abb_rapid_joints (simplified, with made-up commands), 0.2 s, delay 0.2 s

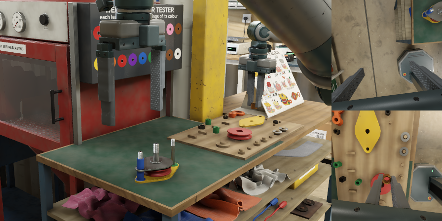R joints 90 67 -86 117 -89 94 -31, 513 -389 134, 0 0 -100, -99 17 -1, 23. L joints -10 116 23 125 118 -84 42, 409 417 283, 0 0 -100, 0 -100 0, 128. Torso joints 733. Base. Camera -68 985 474, 56 -79 -25, -81 -58 2
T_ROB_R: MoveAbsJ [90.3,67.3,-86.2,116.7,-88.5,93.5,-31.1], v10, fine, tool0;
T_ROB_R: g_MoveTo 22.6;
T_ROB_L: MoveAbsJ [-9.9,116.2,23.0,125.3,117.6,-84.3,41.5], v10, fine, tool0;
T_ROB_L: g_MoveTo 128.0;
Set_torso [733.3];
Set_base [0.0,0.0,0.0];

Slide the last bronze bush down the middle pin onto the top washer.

T_ROB_R: MoveAbsJ [91.4,50.3,-86.4,116.9,-87.4,93.7,-13.8], v400, fine, tool0;
T_ROB_R: g_MoveTo 14.3;
T_ROB_L: MoveAbsJ [-9.8,115.9,23.3,125.3,117.7,-84.7,41.6], v10, fine, tool0;
Set_torso [731.8];
Set_base [0.0,-0.2,0.0];
